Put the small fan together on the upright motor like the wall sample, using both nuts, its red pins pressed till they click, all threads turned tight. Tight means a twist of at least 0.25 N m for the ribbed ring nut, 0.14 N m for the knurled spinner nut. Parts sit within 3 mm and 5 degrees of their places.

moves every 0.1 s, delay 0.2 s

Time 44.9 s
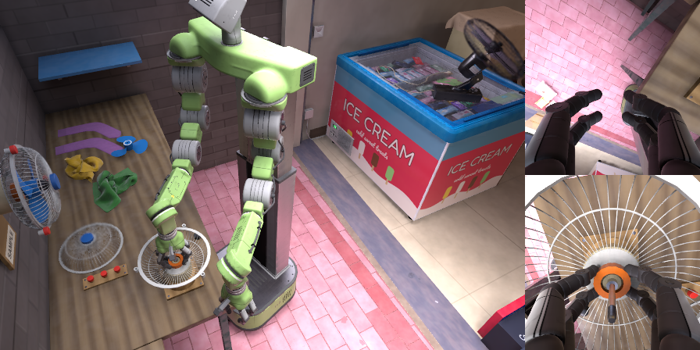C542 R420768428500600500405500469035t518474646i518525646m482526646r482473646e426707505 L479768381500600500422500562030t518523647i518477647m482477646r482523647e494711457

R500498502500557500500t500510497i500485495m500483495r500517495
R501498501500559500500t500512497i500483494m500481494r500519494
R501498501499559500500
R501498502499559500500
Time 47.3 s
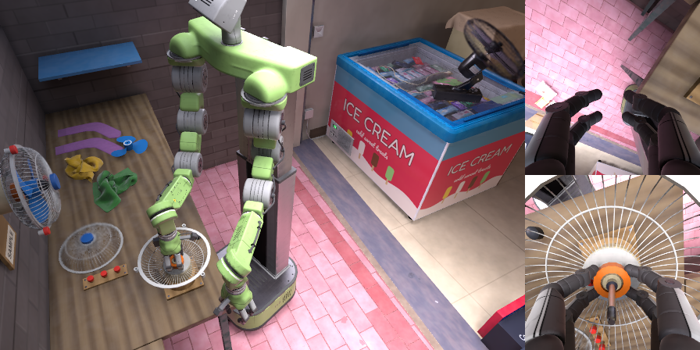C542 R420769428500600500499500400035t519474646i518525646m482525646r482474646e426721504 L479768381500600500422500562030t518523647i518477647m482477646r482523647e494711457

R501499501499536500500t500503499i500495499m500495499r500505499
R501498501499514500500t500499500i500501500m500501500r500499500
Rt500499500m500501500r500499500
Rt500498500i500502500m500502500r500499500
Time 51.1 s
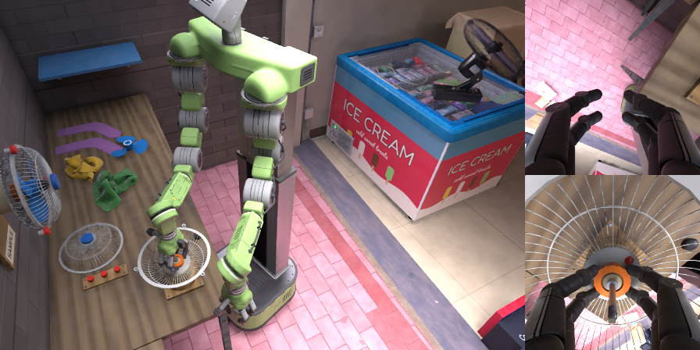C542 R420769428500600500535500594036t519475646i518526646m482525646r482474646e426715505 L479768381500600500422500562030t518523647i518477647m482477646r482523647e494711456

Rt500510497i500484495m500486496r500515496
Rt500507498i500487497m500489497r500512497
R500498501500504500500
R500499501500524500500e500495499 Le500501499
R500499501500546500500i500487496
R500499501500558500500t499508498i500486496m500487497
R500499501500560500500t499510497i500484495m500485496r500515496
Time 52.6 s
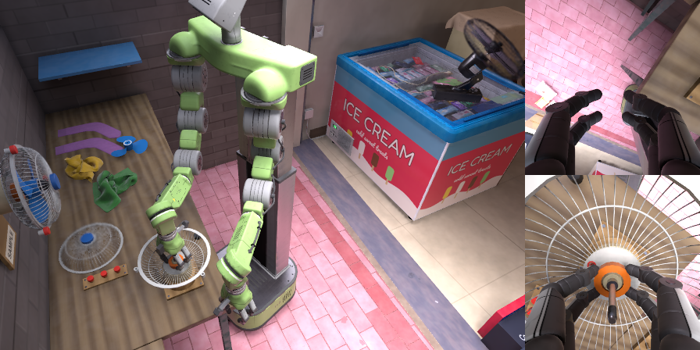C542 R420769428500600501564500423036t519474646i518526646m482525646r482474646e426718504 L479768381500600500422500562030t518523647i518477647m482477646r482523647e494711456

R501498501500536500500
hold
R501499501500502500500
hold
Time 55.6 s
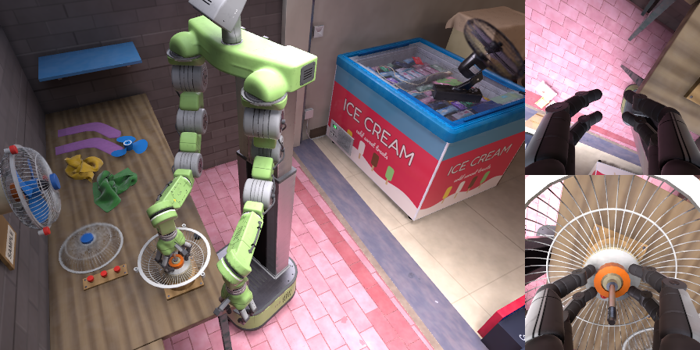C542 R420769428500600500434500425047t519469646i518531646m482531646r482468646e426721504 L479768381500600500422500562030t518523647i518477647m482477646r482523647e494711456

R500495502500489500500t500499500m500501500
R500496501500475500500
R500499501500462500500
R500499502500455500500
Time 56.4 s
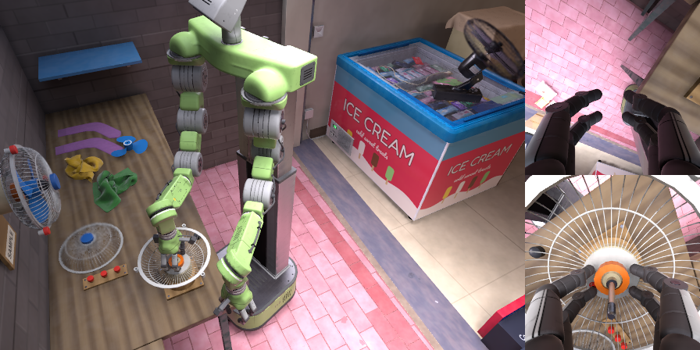C542 R420768428500600500521500402049t519468646i518532646m482533646r482468646e426719504 L479768381500600500422500562030t518523647i518477647m482477646r482523647e494711456

R500501502500490500500t500511500i500488500m500489500r500511500
Rt500511500i500489500m500489500r500511500
Rt500500499i500497499m500497499r500505499
Rt499505497i500489496m500489496r500512496
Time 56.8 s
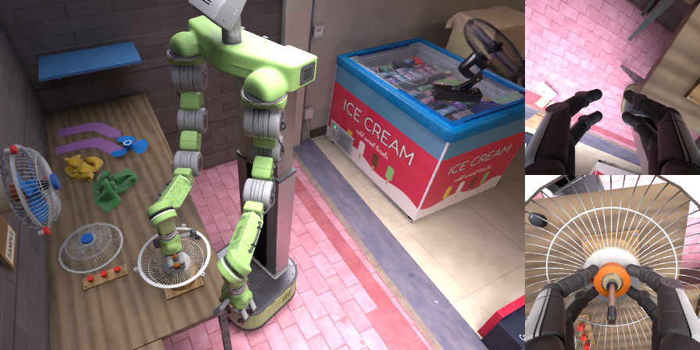C542 R420768428500600500536500407037t519474647i518527647m482527647r482472647e426719504 L479768381500600500422500562030t518523647i518477647m482477646r482523647e494711456

Rt499509496i500484494m500484494r500517494
Rt500510497i500483494m500483494r500519494
Rt500511497m500483495r500520494
hold
Rt500506498i500490497m500489497r500513496
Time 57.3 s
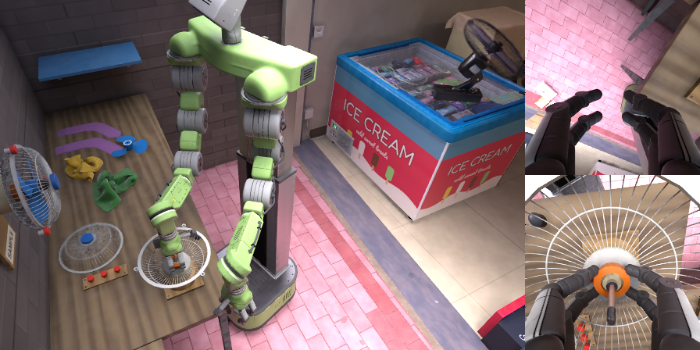C542 R420769428500600501536500407035t519474646i518526646m482526646r482472646e426719504 L479768381500600500422500562030t518523647i518477647m482477646r482523647e494711456

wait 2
R500499501499522500500m500489497
R500499501499540500500
R500499501500532500500i500488497m500488497r500515496
Rt499508498i500486496m500486496r500517495
Rt499507499i500488497m500488497r500515496
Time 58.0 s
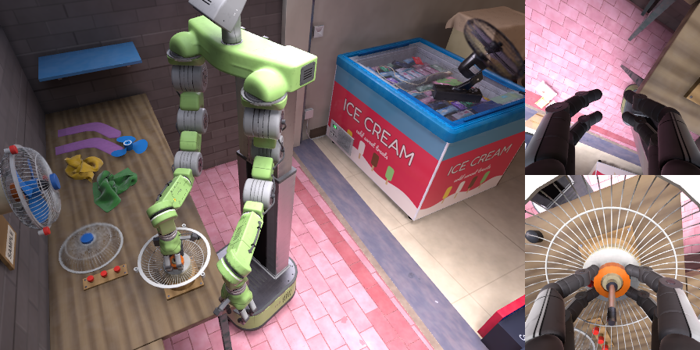C542 R420769428500600500499500400035t519474645i518525646m482526646r482472646e426720504 L479768381500600500422500562030t518523647i518477647m482477646r482523647e494711456

Rt500506499i500490497m500489497r500513497
R500499501499503500500
R500499501499519500500
R500499502500537500500
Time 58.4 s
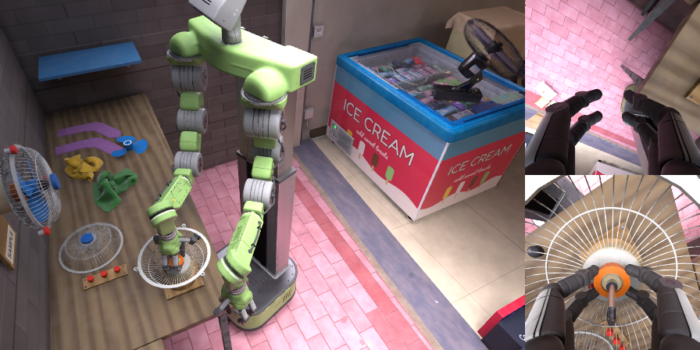C542 R420769428500600500496500400035t519474646i518525646m482526646r482472646e426720504 L479768381500600500422500562030t518523647i518477647m482477646r482523647e494711456

R500499501500546500500
R500499501500544500500t500505499i500491498m500491498r500510498
R500499502500528500500t500502499i500497499m500497499r500504499
R500499501499511500500t500499500i500501500m500501500r500500499
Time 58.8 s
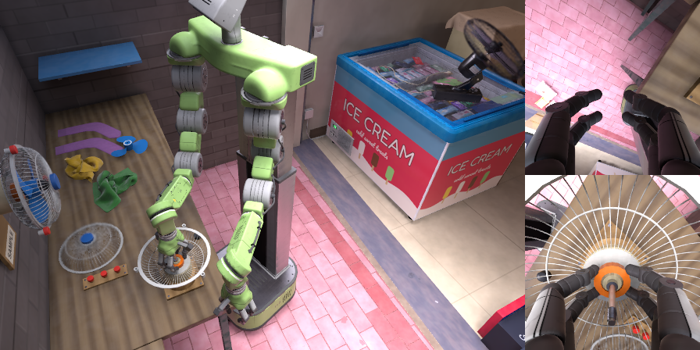C542 R420769428500600500448500415035t519474646i518526646m482526646r482473646e426721504 L479768381500600500422500562030t518523647i518477647m482477646r482523647e494711456

Rt500498500i500501500m500501500r500499500
R500499502500500500500t500498500i500502500m500502500r500499500
Rt500498500i500502500m500502500r500498500
Rt500496500i500504500m500504500r500497500
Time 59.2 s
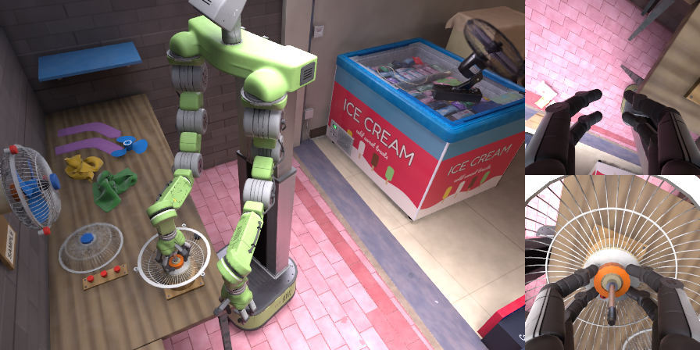C542 R420769428500600500434500425040t519472646i518528646m482528646r482471646e426721504 L479768381500600500422500562030t518523647i518477647m482477646r482523647e494711456

Rt500497500i500503500m500503500
Ri500503500m500503500
Rt500499500
R500499501500499500500t499499500i500502500r500499500
R500497501500496500500
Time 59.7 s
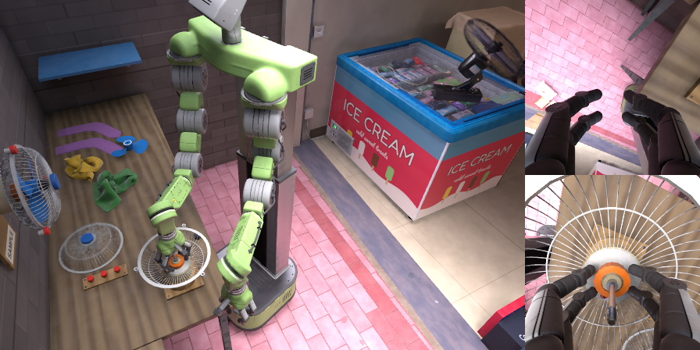C542 R420769428500600500434500425047t519468646i518532646m482532646r482468646e426721504 L479768381500600500422500562030t518523647i518477647m482477646r482523647e494711456

R500495501500489500500t500499501
R501495502499475500500
R500498502499461500500
R500502502500454500500m500501501
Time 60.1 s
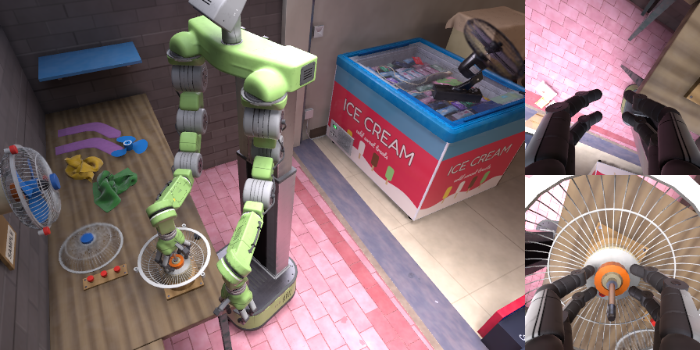C542 R420767428500600500449500414050t519467647i518533646m482532646r482468646e426720504 L479768381500600500422500562030t518523647i518477647m482477646r482523647e494711456

R500503501500455500500t500503500i500498501m500498501r500502501
R500503501500471500500t500509500i500492501m500492501r500508501
Rt500513500i500489500m500488500r500512500
Rt500508500m500492500r500509500
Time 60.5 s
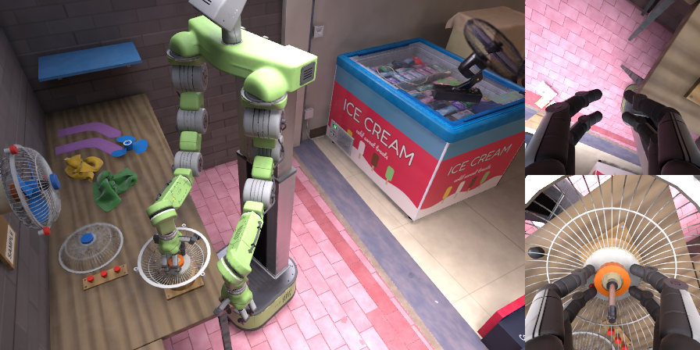C542 R420769428501600500505500400041t519472647i518529647m482528647r482471647e426720504 L479768381500600500422500562030t518523647i518477647m482477646r482523647e494711456

R500499501500500500500t500504498i500495498m500493498r500506498
Rt499509496i500488496m500485495r500514495
Rt499513494i500483493m500479492r500519492
Ri500484495m500481493r500519494
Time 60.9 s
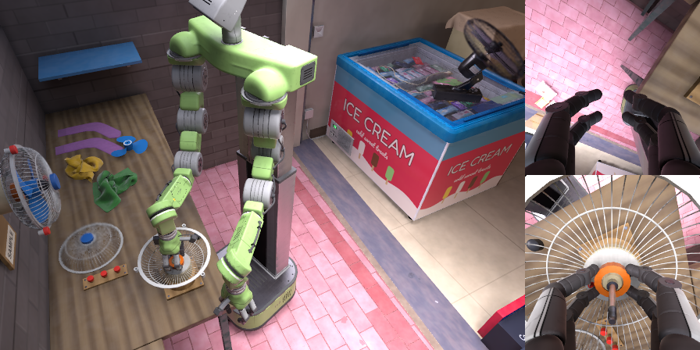C542 R420769428501600500506500400036t519473647i518525646m482527647r482473647e426720504 L479768381500600500422500562030t518523647i518477647m482477646r482523647e494711456

hold
Ri500486496
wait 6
R500497501500504500500
R500497501500508500500
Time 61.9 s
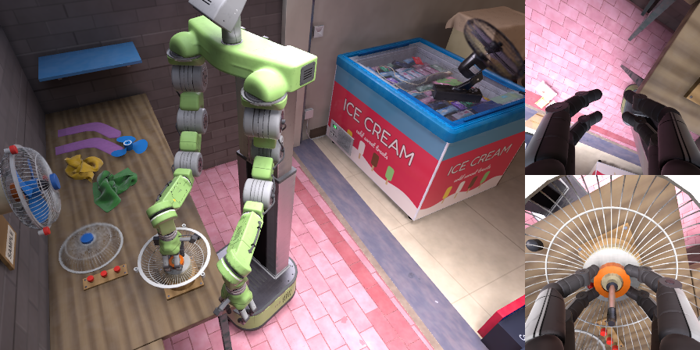C542 R420769428501600500506500400034t519474646i518524646m482526646r482473646e426720504 L479768381500600500422500562030t518523647i518477647m482477646r482523647e494711456

hold
hold
R500497501499501500500
hold
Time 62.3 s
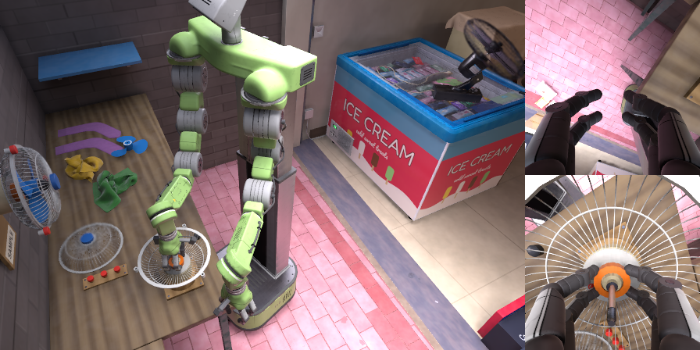C542 R420769428501600500499500400034t519474646i518524646m482526646r482473646e426720504 L479768381500600500422500562030t518523647i518477647m482477646r482523647e494711457

hold
R499498501500519500500
R499498501500539500500
R500497501500548500500
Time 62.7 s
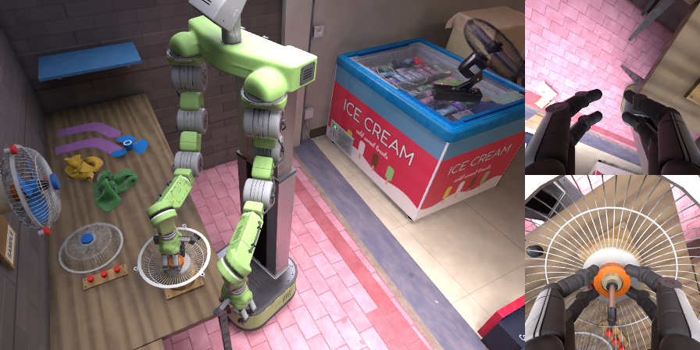C542 R420769428501600500488500401034t519474646i518524646m482526646r482473646e426720504 L479768381500600500422500562030t518523647i518477647m482477646r482523647e494711457

R500498501500545500500t500510498i500489497m500486496r500513497
R500498501500530500500t500503499i500496499m500495499r500505499
Rt500499500i500501500m500501501r500500499
Rt500498500m500502500r500500499
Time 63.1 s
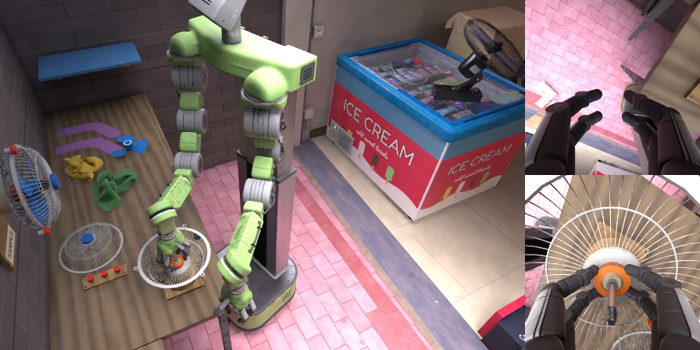C542 R420769428500600500437500423035t519474646i518525646m482526646r482472647e426721504 L479768381500600500422500562030t518523647i518477647m482477646r482523647e494711457

Rt500498500i500502500m500502500r500500499
Rt500498500i500502500m500503500r500499500
Rt500496500i500504500m500504500r500498500
Rr500498500
Rt500499500r500498500
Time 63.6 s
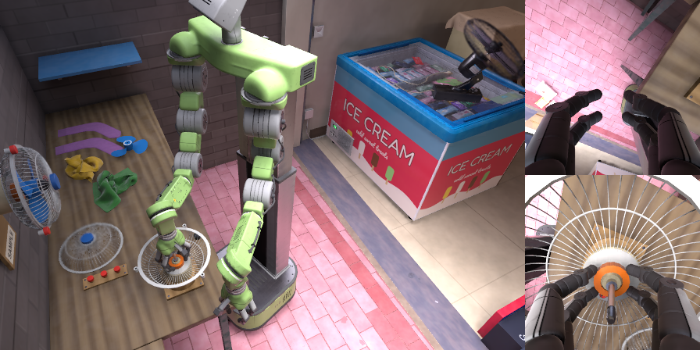C542 R420768428500600500434500425041t519471646i518527646m482529647r482470646e426721504 L479768381500600500422500562030t518523647i518477647m482477646r482523647e494711456

Rt500499500i500502500m500502500
Ri500502500r500499500
R500497502500496500500i500502500r500499500
R500495502500489500500
R500495501500476500500
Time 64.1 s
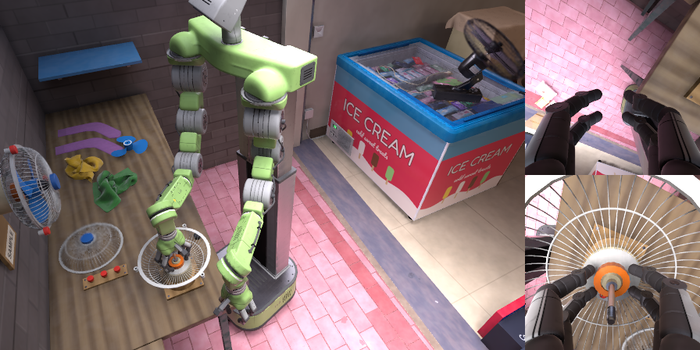C542 R420768428500600500436500423048t519468646i518532646m482532647r482468646e426721504 L479768381500600500422500562030t518523647i518477647m482477646r482523647e494711456

R500498501500464500500
R500499502500458500500
R500500502500457500500
R500502501500457500500
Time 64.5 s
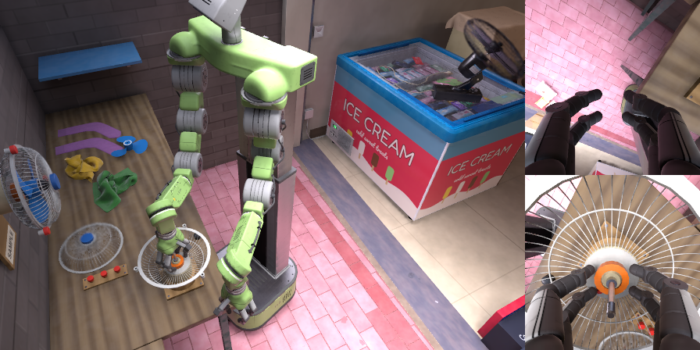C542 R420767428500600500477500403048t519468646i518532646m482533647r482468646e426720504 L479768381500600500422500562030t518523647i518477647m482477646r482523647e494711456

R500503501499460500500t500502500i500498500m500497500r500502500
R501502502500474500500t500507500i500492500m500492500r500508500
R500500502500490500500t500511500i500489500m500488500r500511500
R500499501t500511500i500489500m500489500r500511500
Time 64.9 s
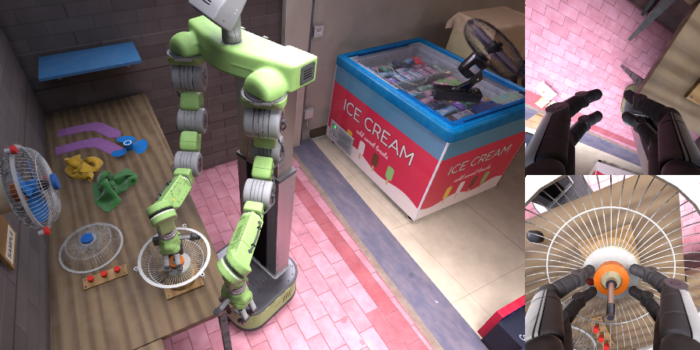C542 R420769428500600500529500404044t519470646i518530646m482530647r482470646e426719504 L479768381500600500422500562030t518523647i518477647m482477646r482523647e494711456

Rt500501499i500497499m500496498r500505498
Rt499506497i500489496m500489496r500512496
Rt499512495i500482493m500481493r500519493
Rm500482494
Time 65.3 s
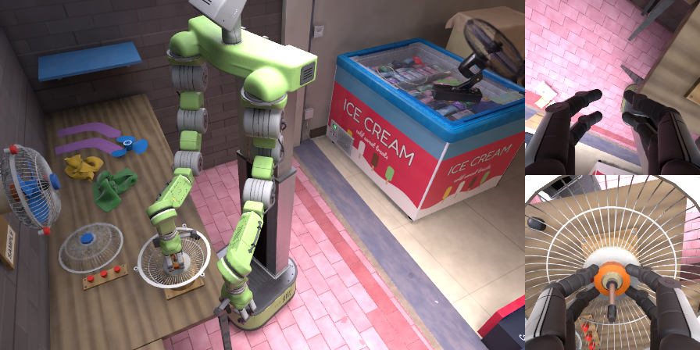C542 R420768428500600500531500405037t519473646i518526646m482526646r482473646e426719504 L479768381500600500422500562030t518523647i518477647m482477646r482523647e494711456

Ri500484495
hold
hold
R500499501500518500500
R500499501500533500500
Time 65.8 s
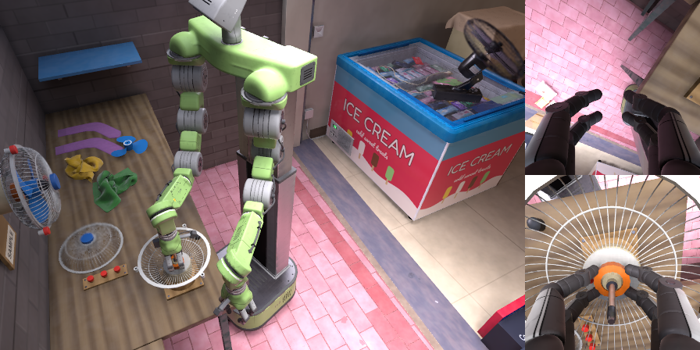C542 R420769428500600500530500405035t519474646i518525646m482525646r482473646e426719504 L479768381500600500422500562030t518523647i518477647m482477646r482523647e494711456

R500499501500527500500
Rr500515495
hold
hold
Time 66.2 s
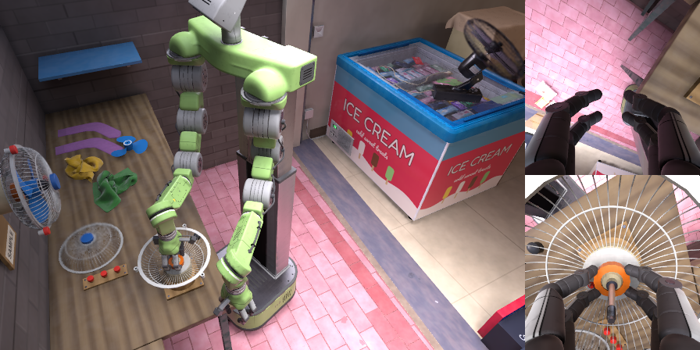C542 R420769428500600500500500400036t518473646i518525646m482525646r482475646e426720504 L479768381500600500422500562030t518523647i518477647m482477646r482523647e494711456

Rt500507498i500492498m500492498r500508498
Rt499500500i500500501m500500501r500501500
Rt500499500i500501500m500501500r500499500
Rt500499500i500501500m500501500r500499500
Rt500498500i500502500m500502500r500499500
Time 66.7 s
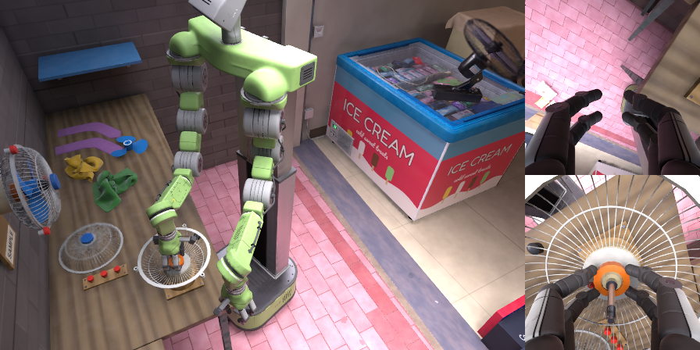C542 R420768428500600500500500400040t518471646i518526646m482526647r482472646e426720504 L479768381500600500422500562030t518523647i518477647m482477646r482523647e494711456

Rt500498500i500502500m500503500r500498500
Rt500497500i500503500m500504500r500498500
Rm500503500r500498500
Rt500500499m500501500
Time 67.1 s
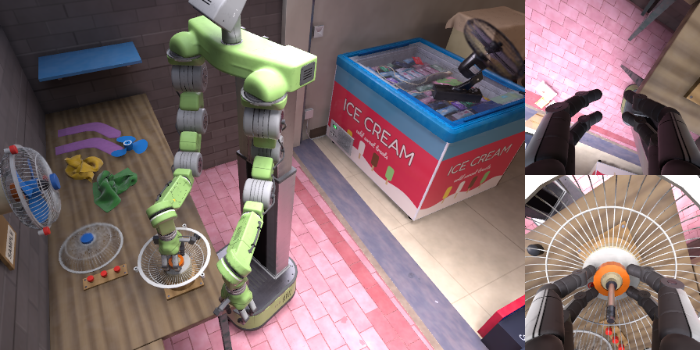C542 R420769428500600500499500400044t518468646i518529646m482529646r482470646e426720504 L479768381500600500422500562030t518523647i518477647m482477646r482523647e494711456

Rt500501500
hold
Ri500501500m500501500
Rt500499500i500502500m500502500r500499500
hold
Ri500502500m500502500r500498500
hold
hold
R500500502
hold
Rr500498501
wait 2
R501487502
R501474502r500497501
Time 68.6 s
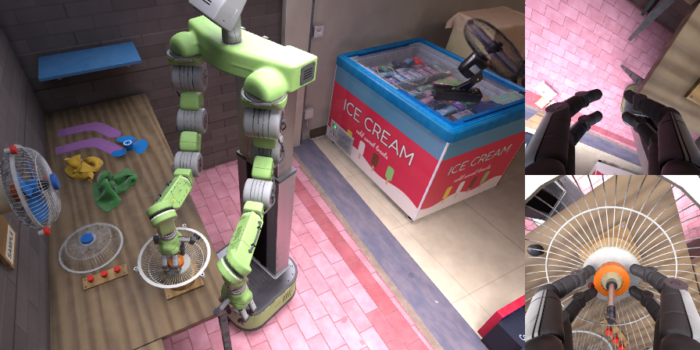C542 R420769428500600500498500400049t518467646i518533646m482533646r482469646e426720504 L479768381500600500422500562030t518523647i518477647m482477646r482523647e494711456

R500464501r500499500
R500462502
R500460501500501500500
R498463504500503500500
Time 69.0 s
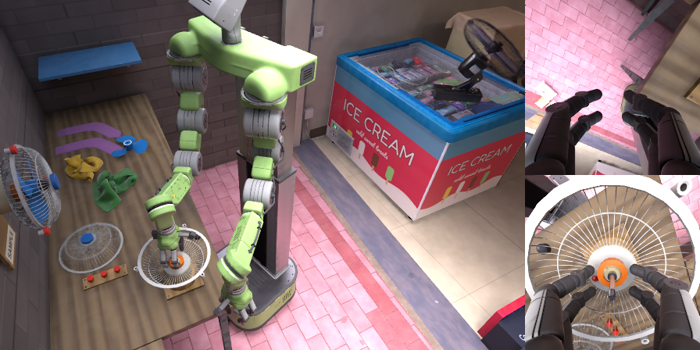C542 R420756428500600500498500400049t518467646i518533646m482533646r482466647e426716502 L479768381500600500422500562030t518523647i518477647m482477646r482523647e494711456

R488476521500512500500t500500501r500501500
R477490540500522500500
R470501552500527499500
R467505555501527499500
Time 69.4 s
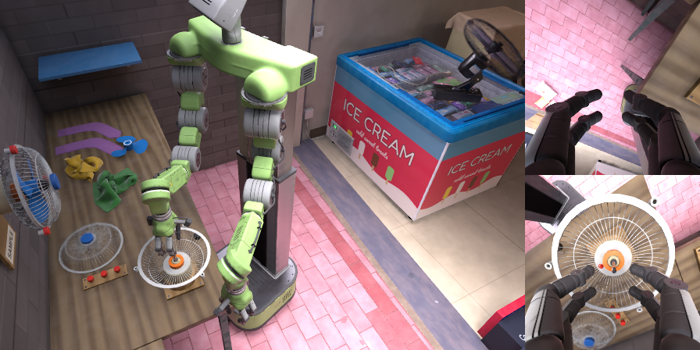C542 R416745436500600499482499402049t518467647i518533646m482533646r482467647e425711508 L479768381500600501422499562030t518523647i518477647m482477646r482523647e494711456

R466508555501526500500
R466509554501526501500
R466509553501526501500
R465509553501527500500
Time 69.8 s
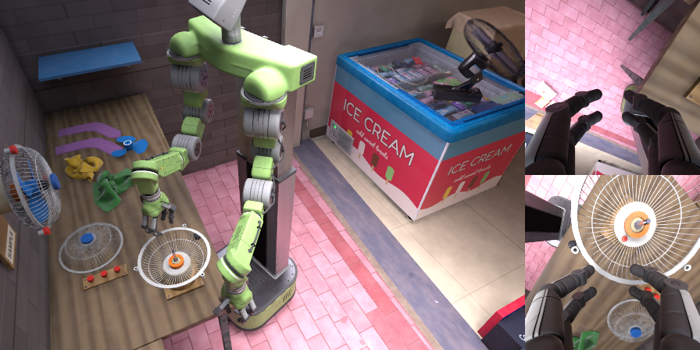C542 R403747455501600498451499413049t518467647i518533646m482533646r482467647e423714527 L479767381500600500422500562030t518523647i518477647m482477646r482523647e494711456

R464509553501528500500
R464509553501528500500
R464508553502529500500
R464508554502530500500
